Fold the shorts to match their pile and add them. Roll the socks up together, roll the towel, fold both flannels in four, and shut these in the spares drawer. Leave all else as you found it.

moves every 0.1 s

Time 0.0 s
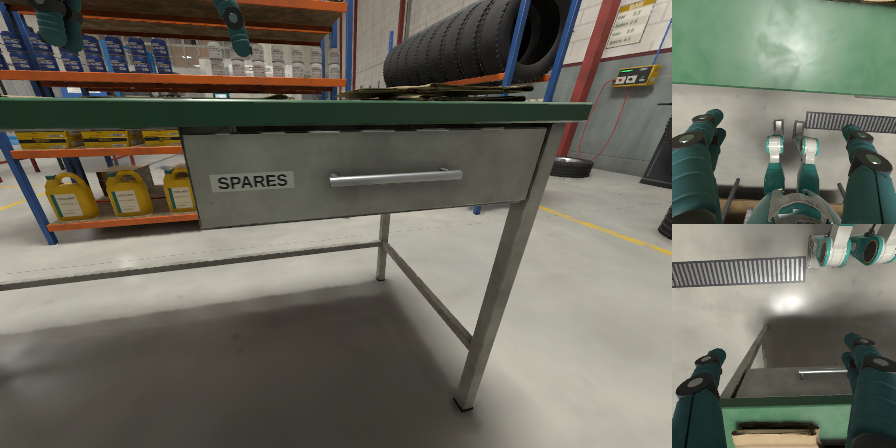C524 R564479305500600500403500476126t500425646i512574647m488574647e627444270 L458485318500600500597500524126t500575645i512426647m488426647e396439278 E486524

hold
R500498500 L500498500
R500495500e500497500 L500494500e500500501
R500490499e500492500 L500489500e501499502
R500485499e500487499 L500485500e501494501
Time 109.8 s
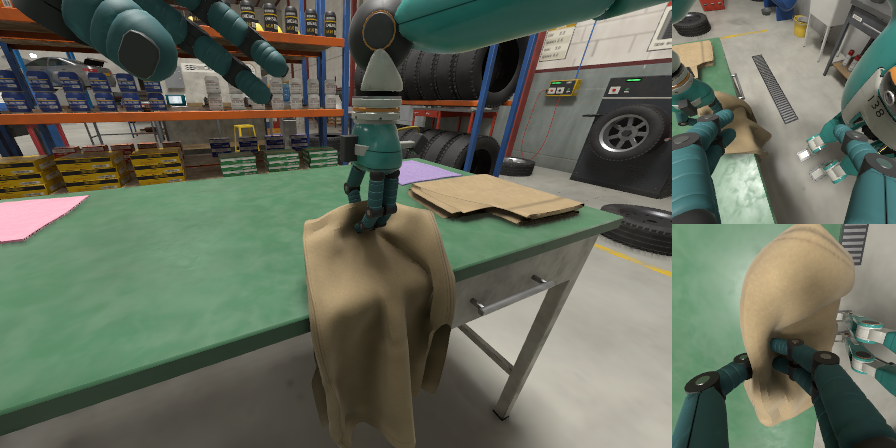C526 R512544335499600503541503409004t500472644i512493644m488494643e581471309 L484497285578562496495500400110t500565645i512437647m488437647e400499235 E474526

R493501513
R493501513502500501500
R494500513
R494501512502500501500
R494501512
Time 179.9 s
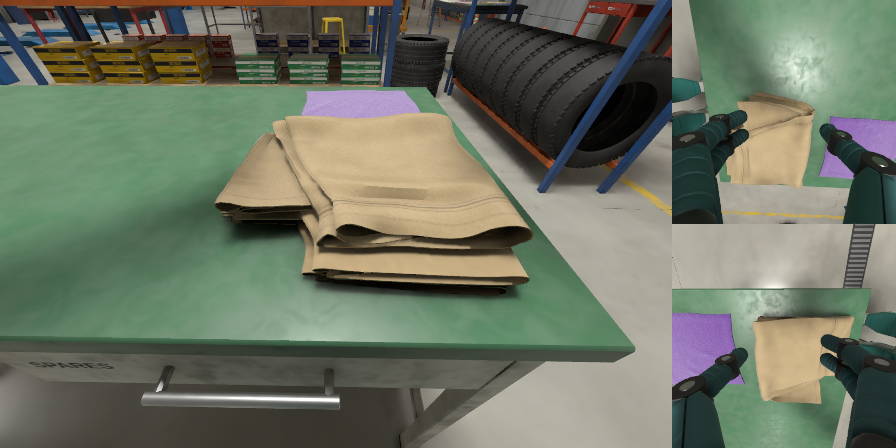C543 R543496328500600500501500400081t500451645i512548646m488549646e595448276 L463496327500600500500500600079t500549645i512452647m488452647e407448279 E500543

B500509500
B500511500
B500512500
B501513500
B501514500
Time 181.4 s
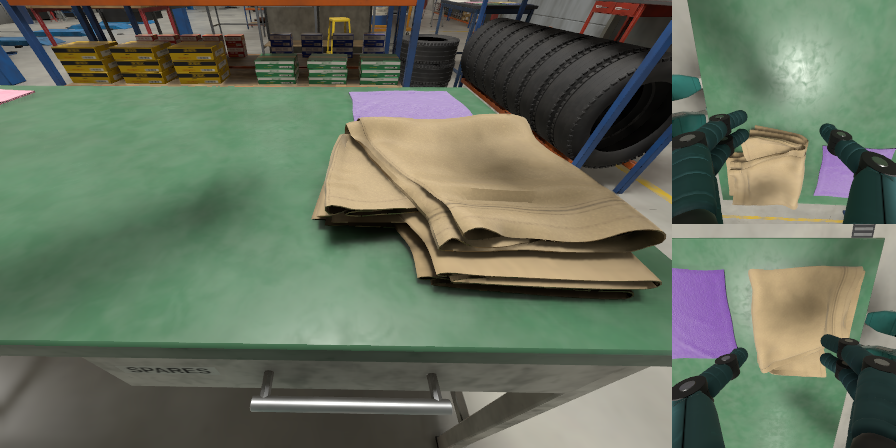C543 R543496328500600500501500400081t500451645i512548646m488549646e596448276 L463496327500600500500500600079t500549645i512452647m488452647e408448279 E500543

B501526500
B501527500
B501528500
B501529500
B501531500
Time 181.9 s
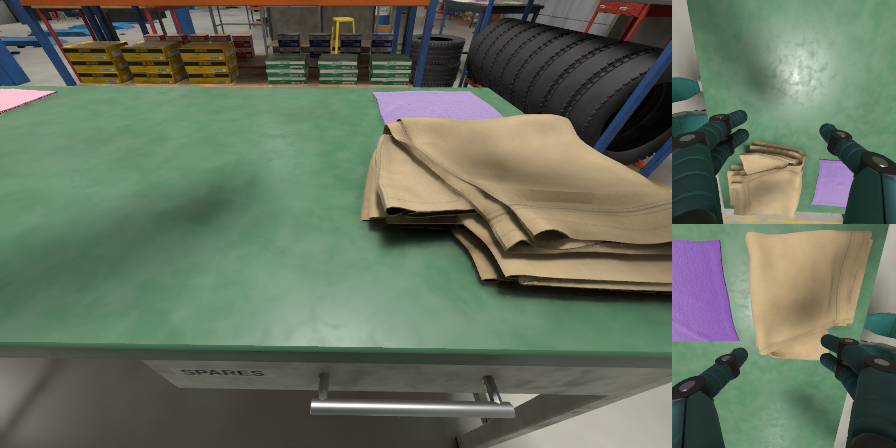C543 R543496328500600500501500400081t500451645i512548646m488549646e597448276 L463496327500600500500500600079t500549645i512452647m488452647e408448279 E500543

B501531499
B502531499
B502532500
B501533500
B501534500
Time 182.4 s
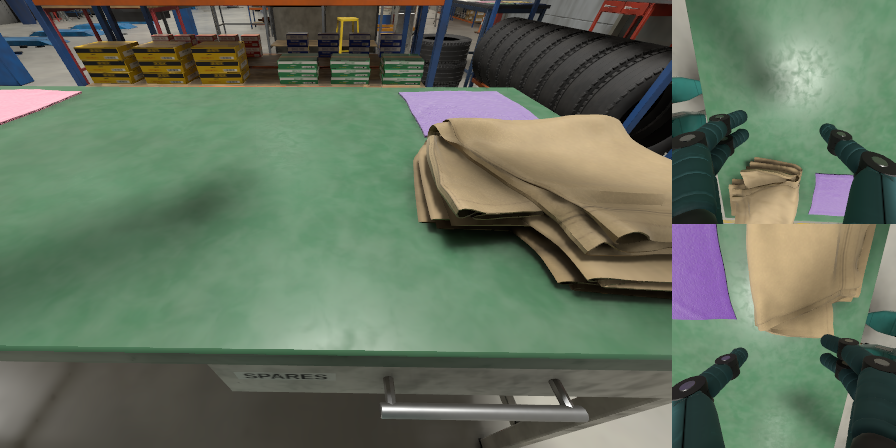C543 R543496328500600500501500400081t500451645i512548646m488549646e597448276 L463496327500600500500500600079t500549645i512452647m488452647e408448279 E500543

B501535500
B501536500
B502536500
B502536500
B501537499
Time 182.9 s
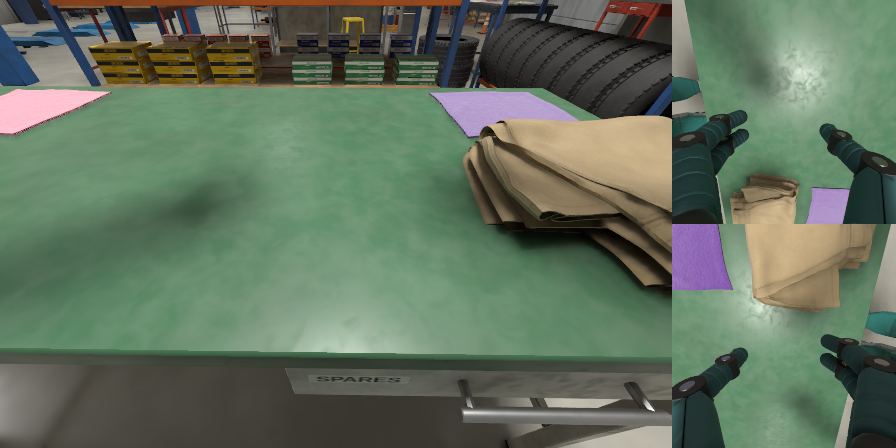C543 R543496328500600500501500400081t500451645i512548646m488549646e597448276 L463496327500600500500500600079t500549645i512452647m488452647e409448279 E500543

B501537499
B502538500
B502539500
B501539500
B501539500
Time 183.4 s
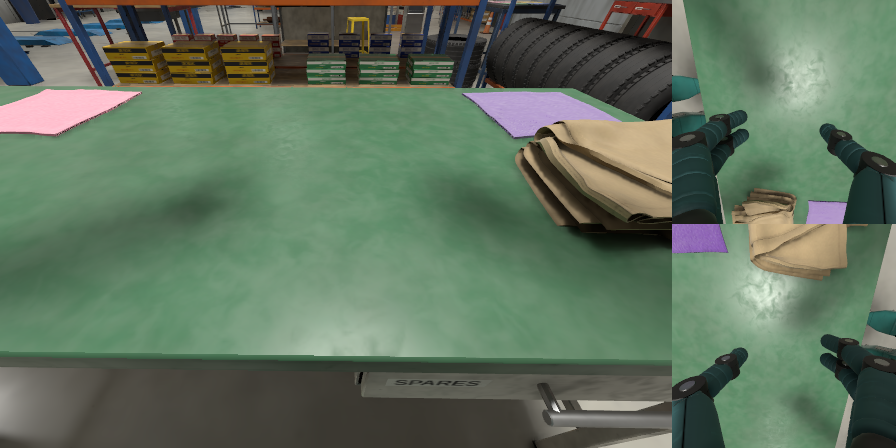C543 R543496328500600500501500400081t500451645i512548646m488549646e597448276 L463496327500600500500500600079t500549645i512452647m488452647e409448279 E500543

B502539500
B502539499
B502540499
B501541500
B501541500
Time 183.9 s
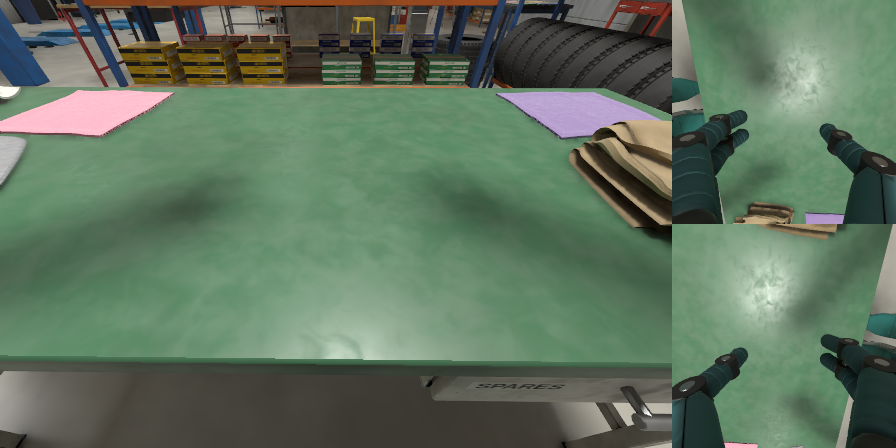C543 R543496328500600500501500400081t500451645i512548646m488549646e597448276 L463496327500600500500500600079t500549645i512452647m488452647e409448279 E500543

B502540500
B502540500
B502540500
B502540499
B501541499
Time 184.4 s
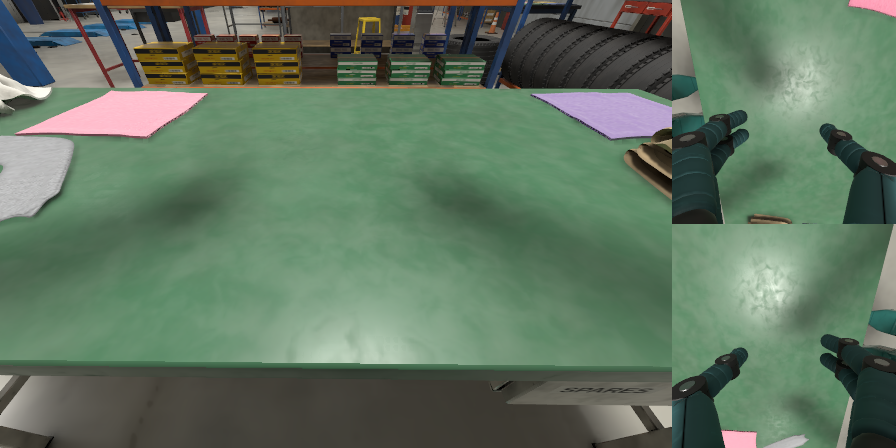C543 R543496328500600500501500400081t500451645i512548646m488549646e597448276 L463496327500600500500500600079t500549645i512452647m488452647e409448279 E500543

B501541500
B502541500
B502540500
B501540500
B501540500
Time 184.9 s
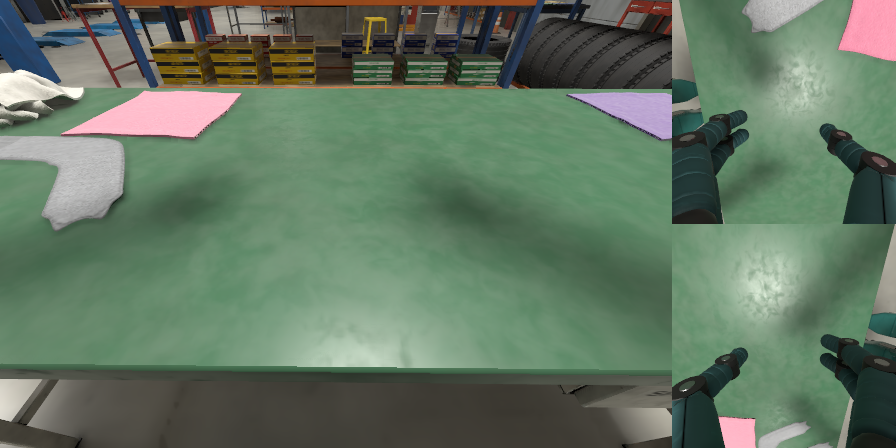C543 R543496328500600500501500400081t500451645i512548646m488549646e597448276 L463496327500600500500500600079t500549645i512452647m488452647e409448279 E500543

B502539499
B502539499
B502539500
B501539500
B501538500
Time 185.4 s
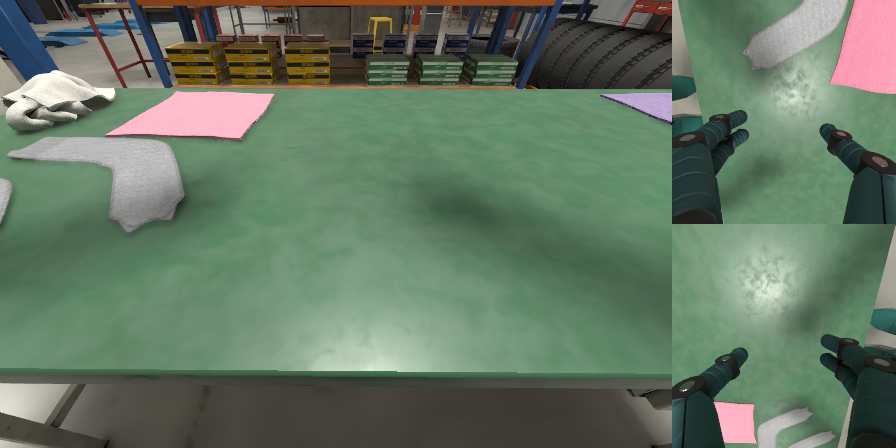C543 R543496328500600500501500400081t500451645i512548646m488549646e597448276 L463496327500600500500500600079t500549645i512452647m488452647e409448279 E500543

B501537500
B502537500
B502536500
B502536500
B501536499
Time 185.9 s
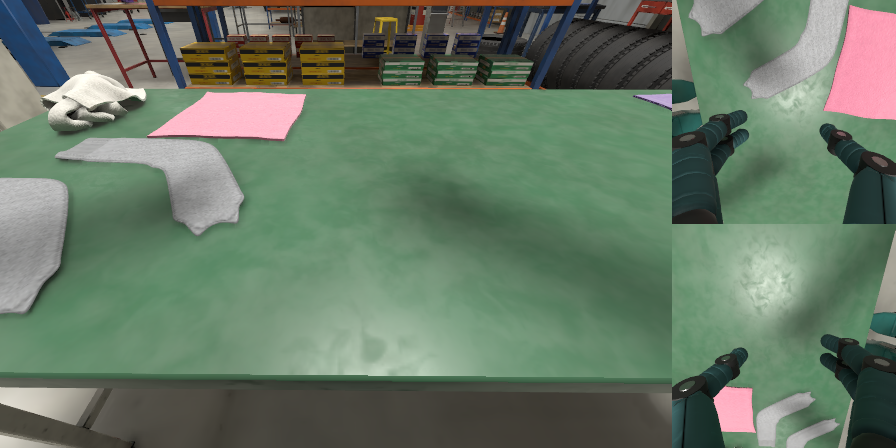C543 R543496328500600500501500400081t500451645i512548646m488549646e597448276 L463496327500600500500500600079t500549645i512452647m488452647e409448279 E500543

B501535499
B501534500
B501533500
B501533500
B502532500
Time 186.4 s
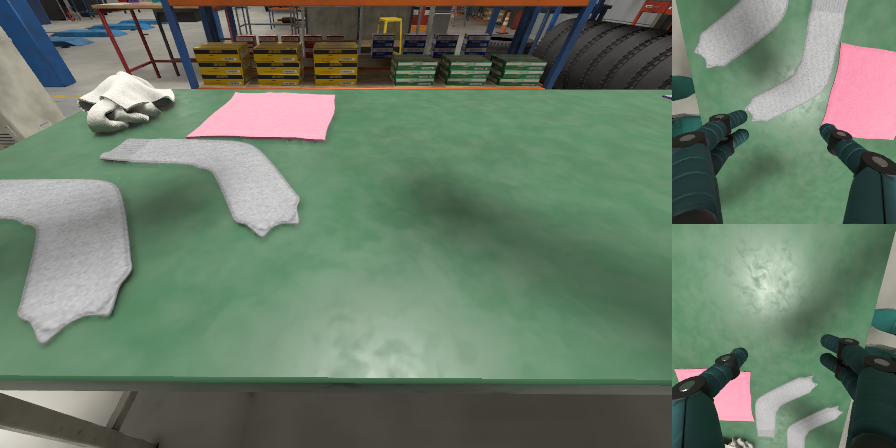C543 R543496328500600500501500400081t500451645i512548646m488549646e597448276 L463496327500600500500500600079t500549645i512452647m488452647e409448279 E500543

B502531500
B501530500
B501529500
R500500499 B501528499
B501527499
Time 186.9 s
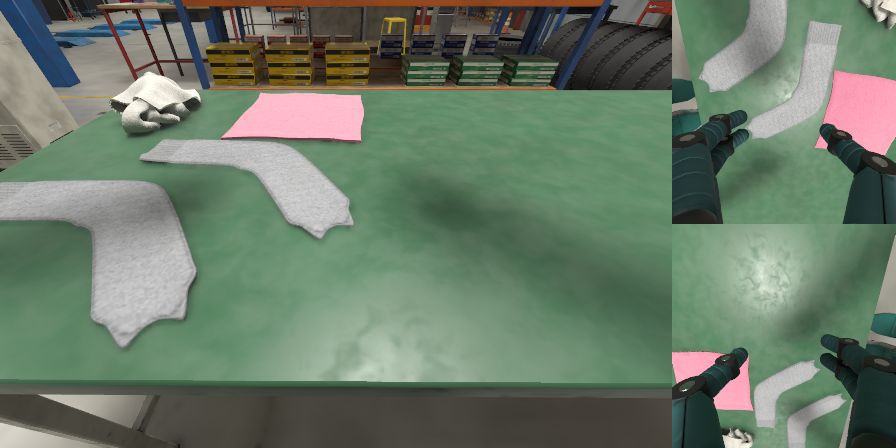C543 R543496328500600500501500400081t500451645i512548646m488549646e597448276 L463496327500600500500500600079t500549645i512452647m488452647e408448279 E500543

B501526500
B501526500
B501525500
B501524500
B501522500
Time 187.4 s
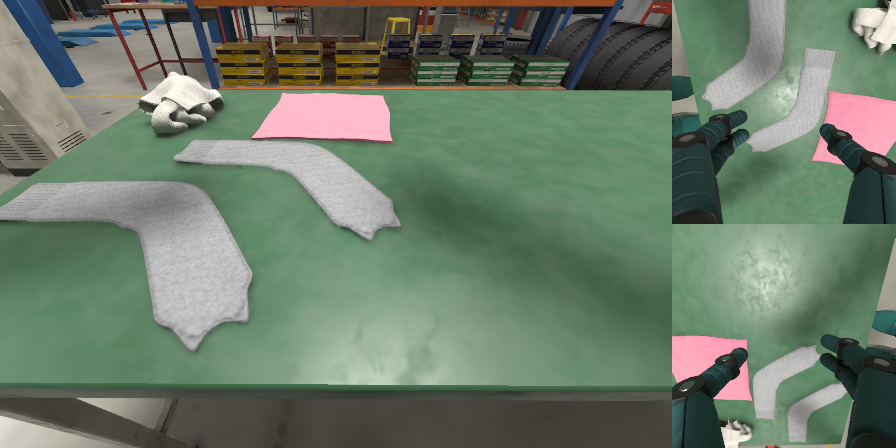C543 R543496328500600500501500400081t500451645i512548646m488549646e597448276 L463496327500600500500500600079t500549645i512452647m488452647e408448279 E500543

B501521500
B501520500
B501519500
B500518500
B500517500
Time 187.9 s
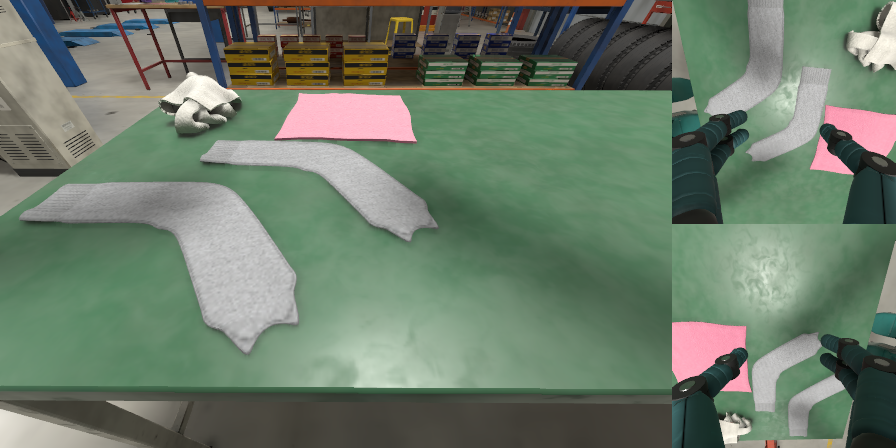C543 R543496328500600500501500400081t500451645i512548646m488549646e596448276 L463496327500600500500500600079t500549645i512452647m488452647e408448279 E500543

B501516500
B501514500
B501513499
B500512499
B500511500
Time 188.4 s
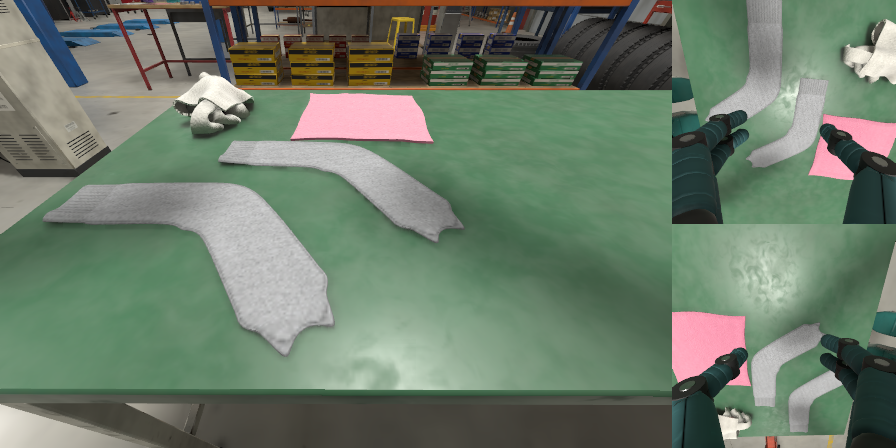C543 R543496328500600500501500400081t500451645i512548646m488549646e596448276 L463496327500600500500500600079t500549645i512452647m488452647e407448279 E500543

B500510500
B501508500
B501507500
B500506500
B500505500
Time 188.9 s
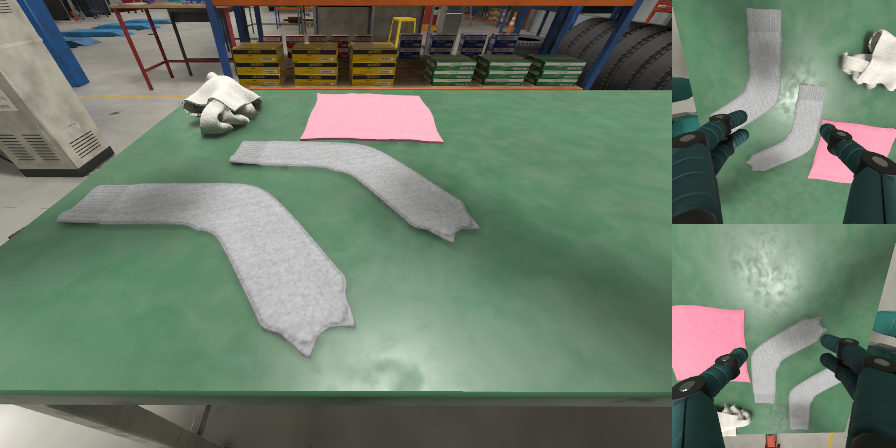C543 R543496328500600500501500400081t500451645i512548646m488549646e595448276 L463496327500600500500500600079t500549645i512452647m488452647e407448279 E500543

hold
B500502500
hold
hold
hold
hold
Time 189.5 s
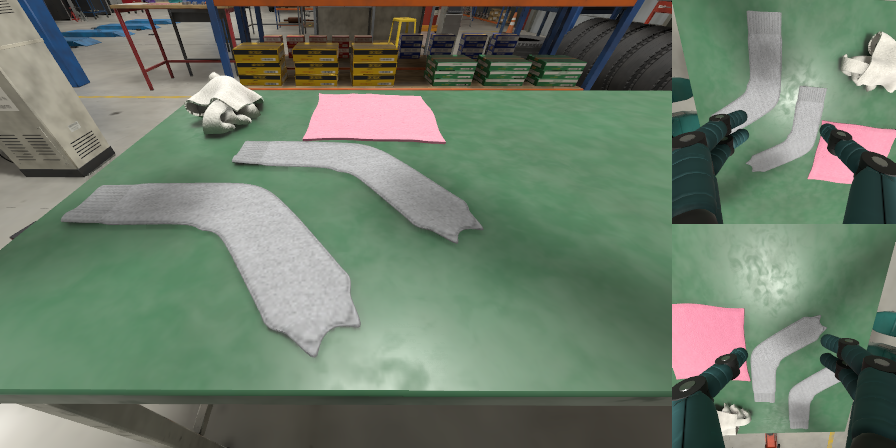C543 R543496328500600500501500400081t500451645i512548646m488549646e595448276 L463496327500600500500500600079t500549645i512452647m488452647e407448279 E500543

E501499
E513487
E529471
E537463
E529471
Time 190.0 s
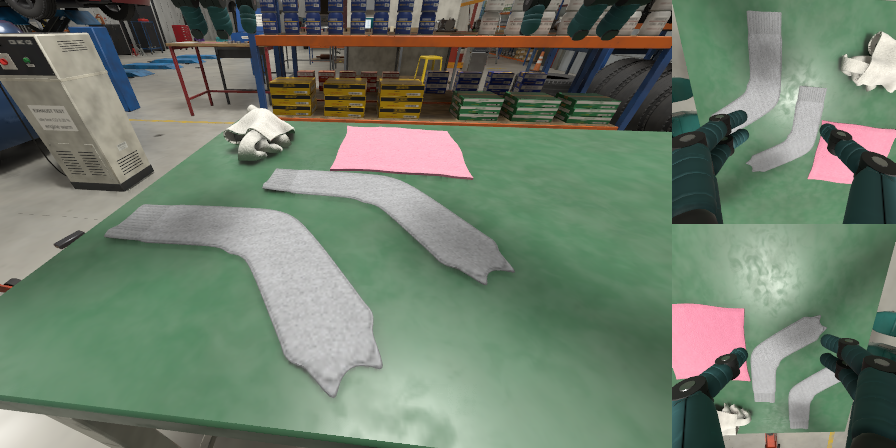C536 R555499321500600500490500401081t500451645i512548646m488549646e600451264 L475499329500600500511500599079t500549645i512452647m488452647e413451288 E507536

hold
hold
hold
hold
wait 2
R498501498500499500500t500504500i500496500m500495500 L501501502500504500500t500496500i500504500m500503500
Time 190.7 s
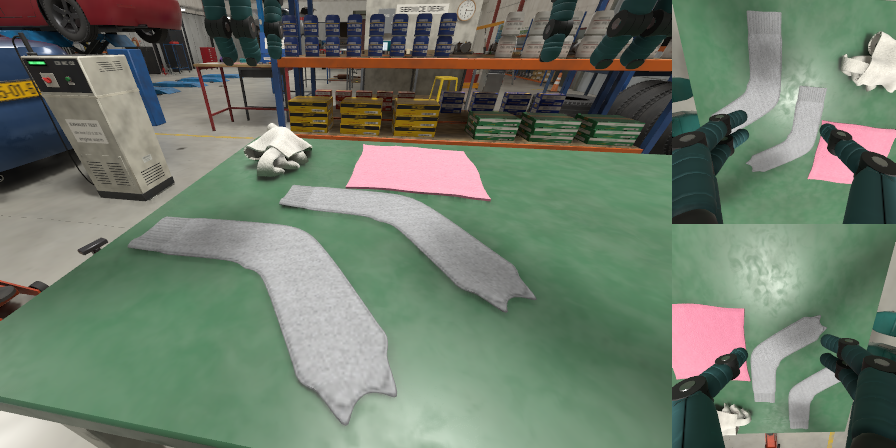C534 R558500319500600500486500401081t500451645i512548646m488549646e602452260 L479500330500600500515500599079t500549645i512452647m488452647e416452291 E509534

R496503497500497500500t500511500i500489500m500488500 L502503504500508500500t500489500i500511500m500511500
R496504496500496500500t500506500i500495500m500495500 L502505505500511500500t500494500i500504500m500504500
R495505496500496500500t500500501m500498500 L503505505500512500500t500499500i500502500
R495505496500496500500t500504500i500496500m500496500 L503505505500512500500t500497500i500504500m500504500
R494506495500495500500t500509500i500493500m500493500 L503506506500512500500t500491499i500508499m500508499
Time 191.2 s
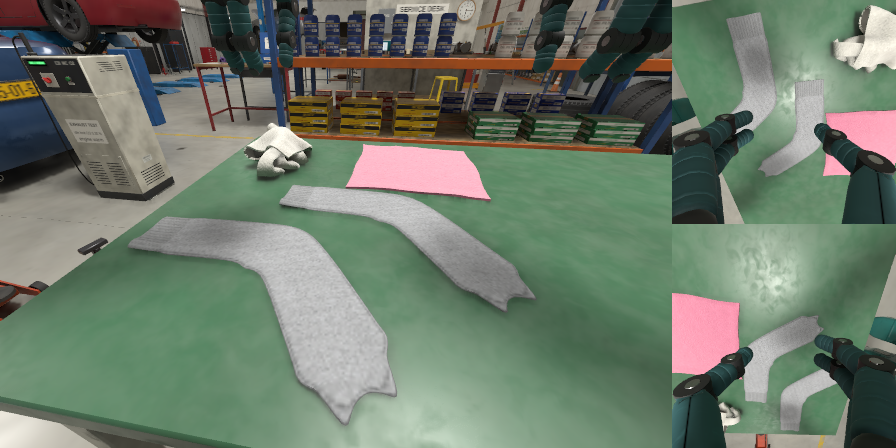C534 R555503316500600500494500400065t500458646i512540646m488540646e602453260 L480503333500600500536500593065t500541645i512459647m488459647e418454292 E509534

R494507495500495500500t500502500i500497500m500497500 L503508506500513500500t500497500i500503500m500503500
R494508495500495500500t500504500i500496500m500496500 L503509506500514500500t500495499i500504499m500504499
R494510495500495500500t500499500i500500501m500500501 L503509507500514500500t500501500i500499500m500499500
R494511495500495501500i500500501m500500501 L503510507500514500500m500501500
R494511494500495501500i500501500m500501500 L503511506500515500500i500499500m500499500
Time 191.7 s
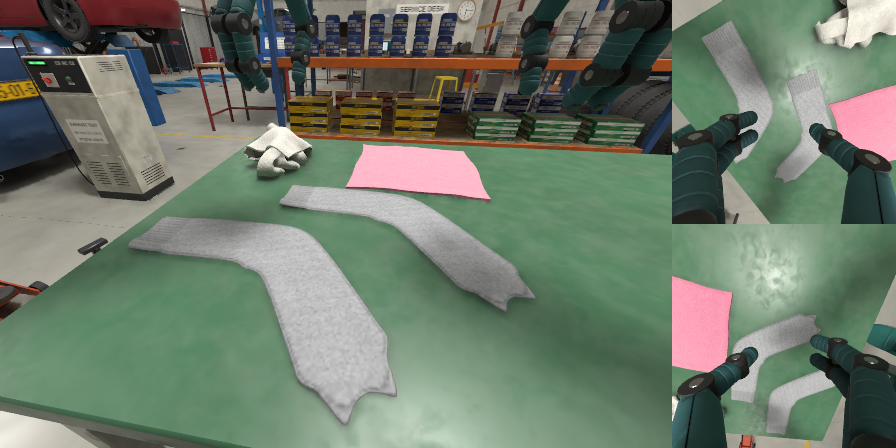C534 R552508313500600500504500400058t500462646i512537647m488537647e603455260 L482508336500600500560500580057t500537645i512463646m488463647e421456293 E509534

R494511494500495500500 L503512506500516500500
R494513495500495500500 L503513507501516500500
R494514495500494500500 L503514507501515500500
R495514494500494500500 L503514507500515500500
R494514494500495500500 L502514507500516500500
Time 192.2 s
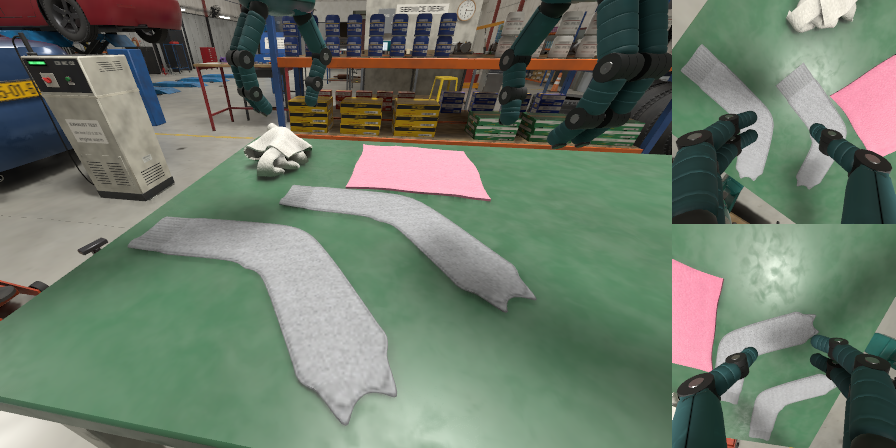C534 R549515310500600500514500401058t500462646i512537647m488537647e603459260 L484515340500600500581500559057t500537645i512463646m488463646e425460294 E509534

R494515495500495500500 L503515506500516500500
R495515495500494500500 L503516506500515500500
R495515495500494500500 L503516507500515500500
R495516495500495500500 L503515507500516500500
R495516495500495500500e499505501 L502515506500515500500
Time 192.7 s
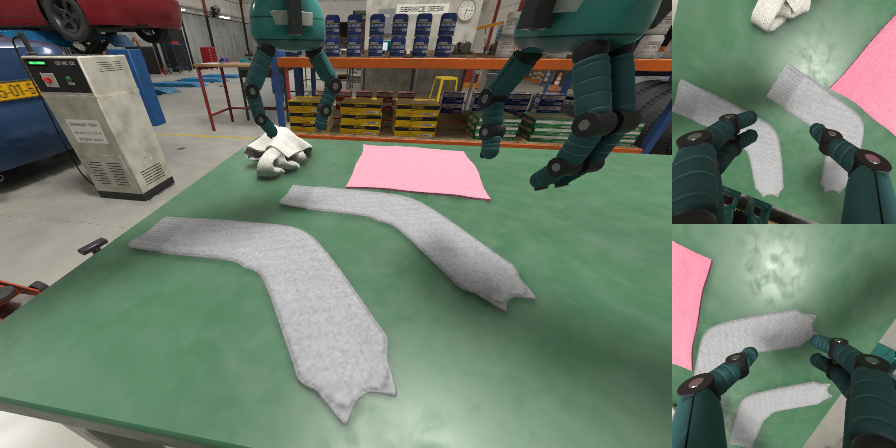C534 R546524308500600500524500403058t500462646i512537647m488537647e603464261 L485524344500600500595500532057t500537645i512463646m488463646e429465295 E509534

R495516495499496501500e499505501 L502516506500514500500
R495516495500496501500 L502517506500514499500
R496517495500496500500 L503518505500514499500
R496518495500497500500 L502518505501514500500
R496519496500497500500 L502518505501513500500
